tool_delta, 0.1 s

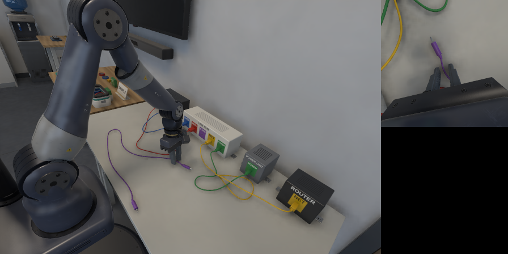R -7 535 559, 14 99 -10, -60 1 -80, 22. Base. Camera 550, 5 55 83, 100 -10 0

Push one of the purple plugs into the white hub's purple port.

R500499499500500500502 B500500500
